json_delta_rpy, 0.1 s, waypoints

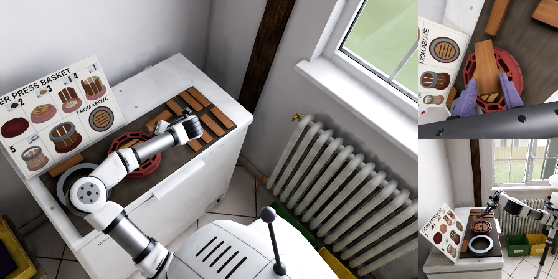R 739 -187 143, 58 19 -79, -48 -70 -53, 37. Base. Camera 109 158 1167, 42 -40 -82, -57 -82 11

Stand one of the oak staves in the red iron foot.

{"arm": {"position": {"x": 25.2, "y": 50.3, "z": 41.8}, "rotation": {"roll": 19.1, "pitch": 23.8, "yaw": -15.0}, "grip": 0.23}, "base": {"forward": -0.4, "left": -0.4, "turn_left": 0.0}}
